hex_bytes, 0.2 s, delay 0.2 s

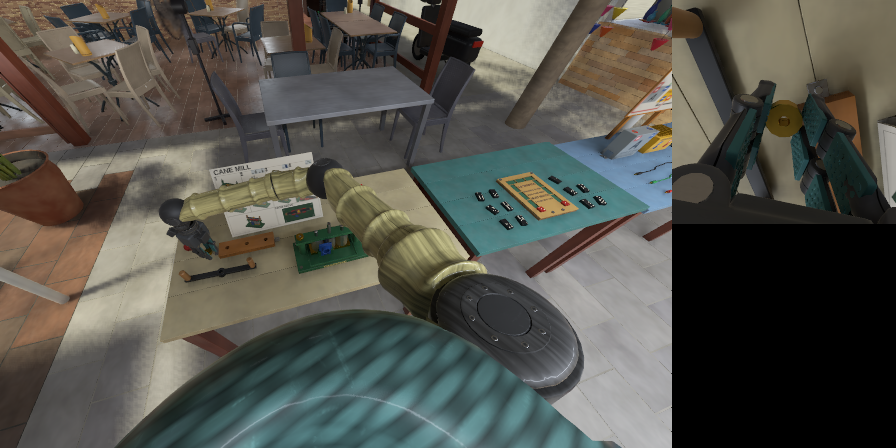R -500 765 484, -2 100 2, 30 -1 96, 27. Base. Head -33 51. Camera 843, 0 78 63, 100 0 0

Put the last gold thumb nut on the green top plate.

5D589373D8067EA597FFF800800800800800
